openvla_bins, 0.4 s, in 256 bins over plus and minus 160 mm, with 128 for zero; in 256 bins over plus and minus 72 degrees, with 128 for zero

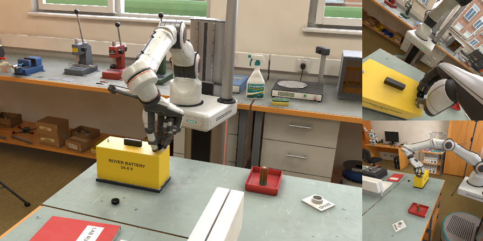R -76 79 1367, -2 94 33, 49 -28 83, 19, tips 22 47 176, 34 87 178, 9 87 177, -14 61 80, -31 59 72. Base. Camera 686, 2 -94 -33

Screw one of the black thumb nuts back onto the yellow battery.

129 127 128 130 57 103 44 128 126 128 128 130 128 128 129 128 128 128 128 128 128 128 128 128 128
